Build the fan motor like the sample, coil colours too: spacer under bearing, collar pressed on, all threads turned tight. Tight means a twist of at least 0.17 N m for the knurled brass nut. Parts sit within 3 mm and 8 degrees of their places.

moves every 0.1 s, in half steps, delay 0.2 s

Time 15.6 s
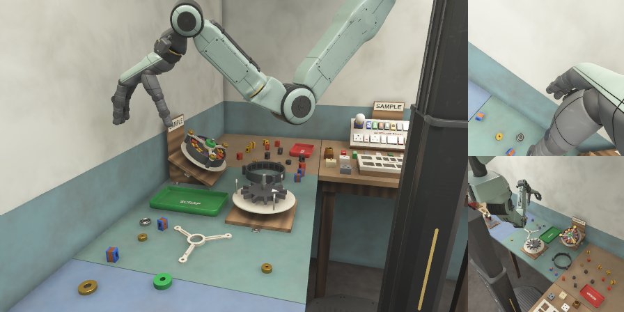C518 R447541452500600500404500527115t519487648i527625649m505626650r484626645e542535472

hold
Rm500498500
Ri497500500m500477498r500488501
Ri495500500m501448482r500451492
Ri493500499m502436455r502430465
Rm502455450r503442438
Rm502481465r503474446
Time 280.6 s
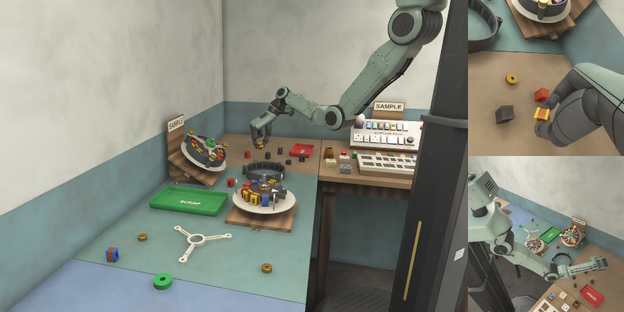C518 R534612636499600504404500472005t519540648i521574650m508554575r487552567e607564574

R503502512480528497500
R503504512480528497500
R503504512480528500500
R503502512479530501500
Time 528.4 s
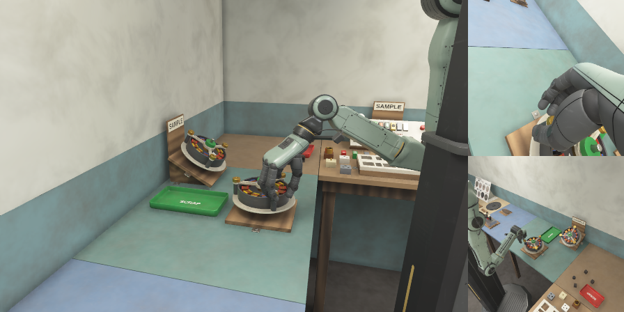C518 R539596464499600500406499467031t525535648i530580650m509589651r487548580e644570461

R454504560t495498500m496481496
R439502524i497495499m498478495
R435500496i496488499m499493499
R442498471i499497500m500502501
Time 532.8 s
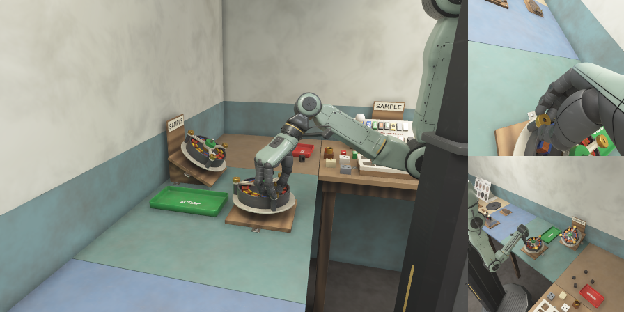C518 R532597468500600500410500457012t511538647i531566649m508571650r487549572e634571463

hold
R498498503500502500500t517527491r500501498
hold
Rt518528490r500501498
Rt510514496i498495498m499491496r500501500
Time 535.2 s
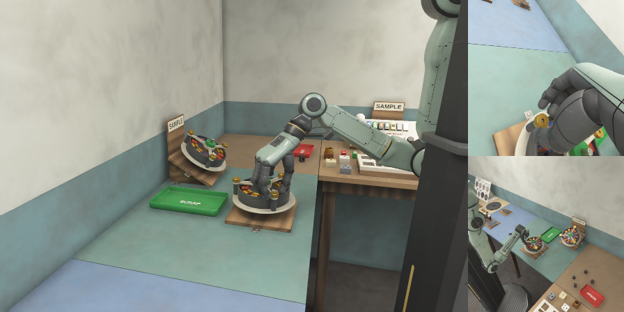C518 R532596468500600500408500461032t519530648i531582650m508582650r487548579e635571463

R500492500e500492500
R500478500e500478500
R500464500e500464500
R500454500e499458502
R500446500e496458502
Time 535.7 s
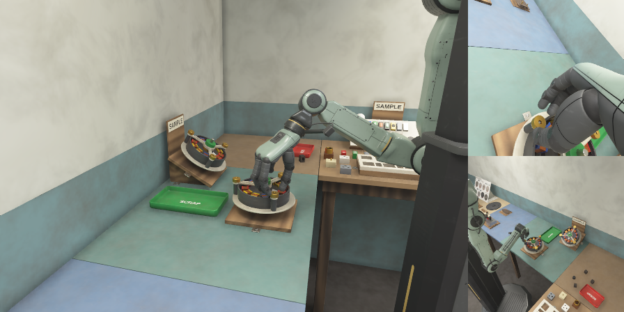C518 R532591468500600500408500461032t519530648i531582650m508582650r487548579e634566463

R500452500e497460500
R500460500e500460500
R501464498e501460498
R501460498e500460500
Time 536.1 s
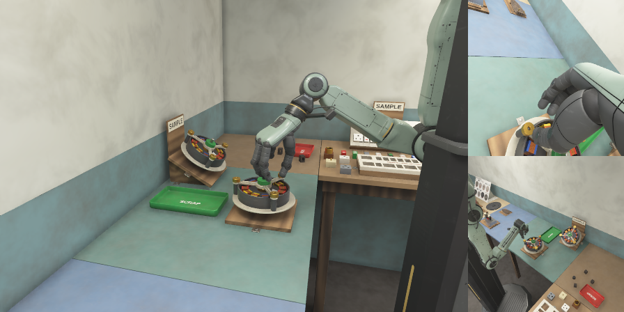C518 R532581468500600500408500461032t519530648i531582650m508582650r487548579e634557463

R500462500e500460500
R500460500e500460500
R500460500e500460500
R500464500e501460498
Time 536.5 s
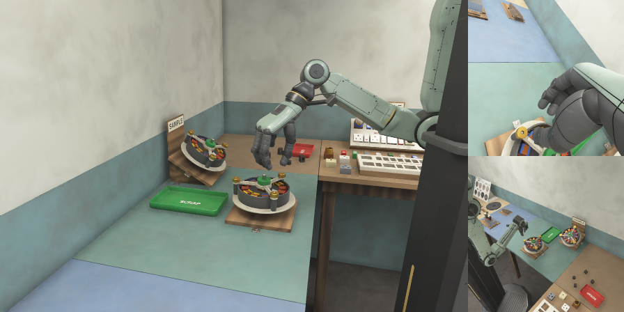C518 R532572468500600500408500461032t519530648i531582650m508582650r487548579e634548463

R500474500e506460499
R500486500e506476499
hold
R502500501
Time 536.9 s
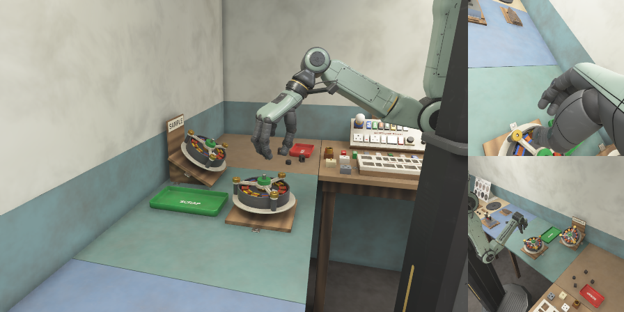C518 R532566468500600500408500461032t519530648i531582650m508582650r487548579e635540463

hold
hold
R489506511500492500500
R476514525500480500500
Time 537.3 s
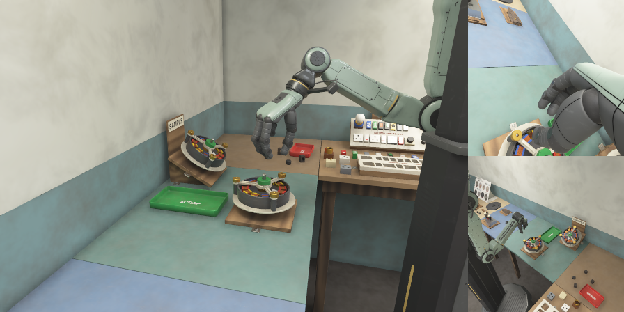C518 R532566468500600500408500461032t519530648i531582650m508582650r487548579e635541463

R466522534500472500500
R458528541500466500500
R456528544500464500500
R459526544501464498500
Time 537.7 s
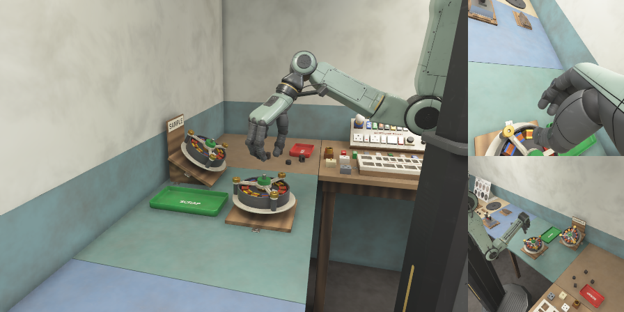C518 R525571475500600500418500443032t519530648i531582650m508582650r487548579e623540467

R459526544501464498500
R457528543500462500500
R457528543500464500500
R459530544500464500500
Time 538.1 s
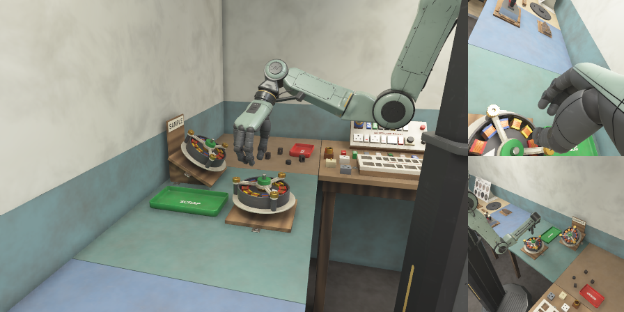C518 R517576484501600500435500424032t519530648i531582650m508582650r487548579e611538474

R460536542502466501500
R464540538502470501500
R475544526502478501500
R486544515502486501500
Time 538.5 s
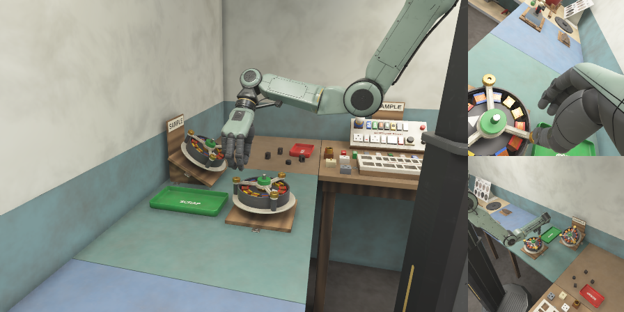C518 R507585494501600500460500408032t519530648i531582650m508582650r487548579e590530485

R495530506
hold
hold
R503508500500500500500m500499500
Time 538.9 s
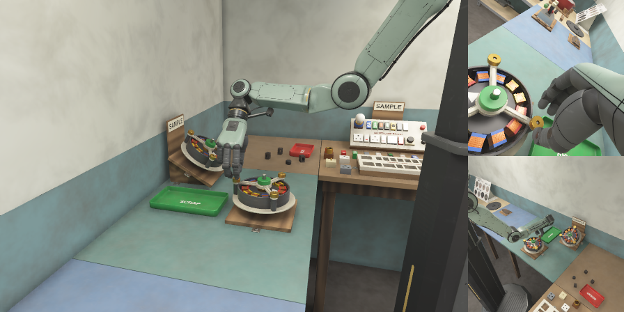C518 R505592496500600500466500406032t519530648i531582650m508582650r487548579e586528487

R500520500t501502500i500499500
R499522502t502514497i499493499m500493498r500500498
R495518496t501500500i499500500m500499500r500500501
R473510477t500497501i500501501r500500501
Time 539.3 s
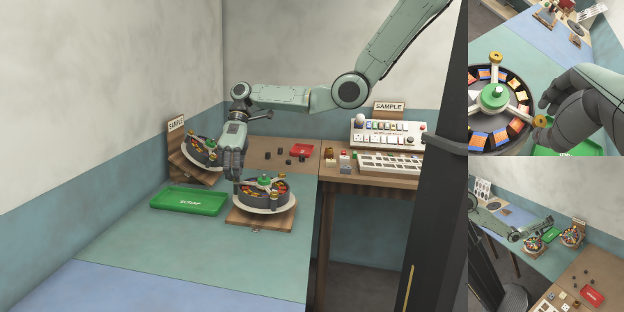C518 R505595496500600500466500406026t520534648i530580650m508579649r487548579e586527488

R456502456t499495502i501503501m500503501
R496500456t498502500
R551502466t501509499
R567502498t507512499
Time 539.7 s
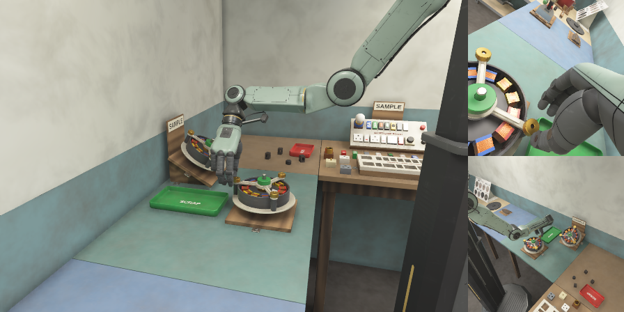C518 R500596491500600501466501406040t512522649i531581650m508580650r487548580e583526486

R560502531t518516500
R542500550t517519499
R523500563t504504499
R481502554t499498500
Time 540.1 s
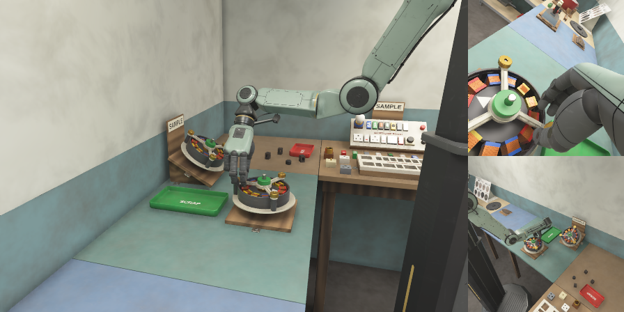C518 R512596496500600500466500406027t521535648i531581650m508580650r487548580e592531486

R437502540t496495500
R416502524t497497501m497490498
R436504491i499499500m496479496
R456502462i495489498m499488497
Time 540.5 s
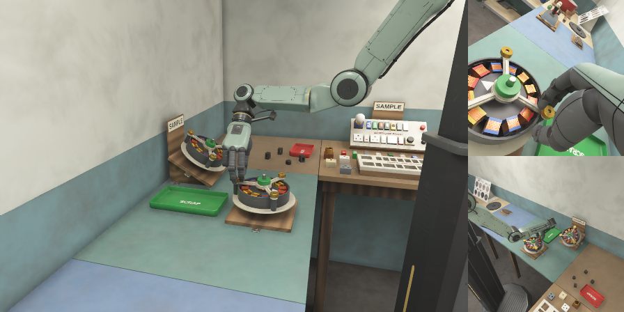C518 R505596501501600499468499405038t520532648i535590652m509587651r487548580e582524492

R479500439i497490498m500499500
R503496434i500498500m500503501
R542496452i501501500
R568500477m500502500
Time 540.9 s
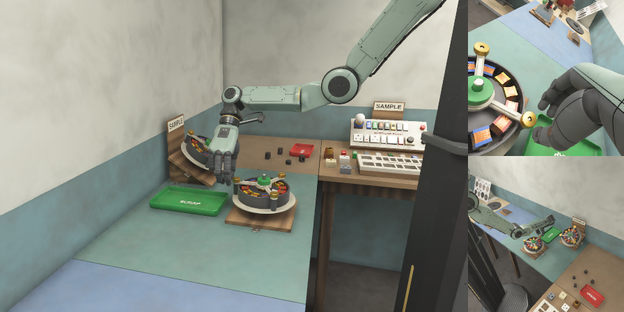C518 R499596492501600501466501406031t516528649i530578650m508579650r487548580e581525487

R564504511t514508500
R553512543t521509500
R539514560t519505500
R514504564t504501500
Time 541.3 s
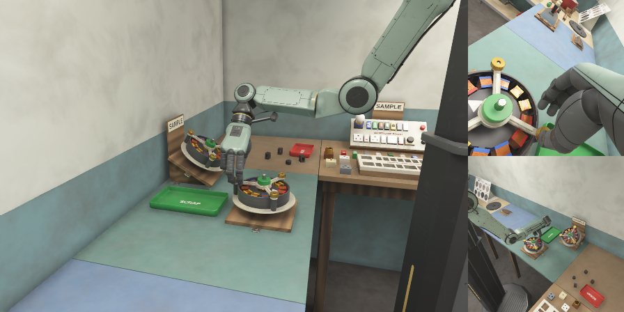C518 R509595492499600502466501406029t514532648i531580650m508580650r487548580e591530484

R469500550t497498501
R428500538t495497501
R417502517m497487497
R435504483i499499500m495479495
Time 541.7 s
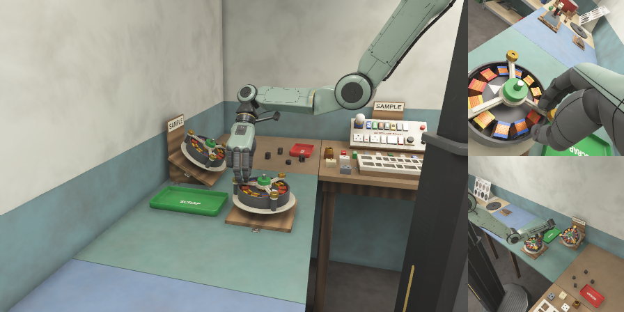C518 R508596501501600499468499405038t521532649i531581650m513597653r487548580e584525491

R442500458t499500500i496501501m498481495
R456500439i496495500m499493498
R506500439i499499500m500502501
R556496460500502503500m501505502
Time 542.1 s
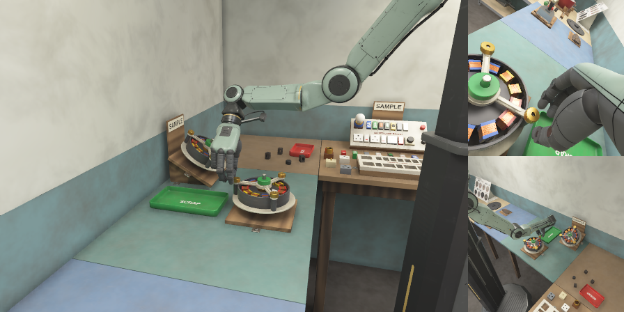C518 R498597494501600500466500406027t520531649i531580650m507575648r487548580e580524488

R576498490m501505502
R565502527t516502501
R551510552t522501502m500501500
R539512560t522499502
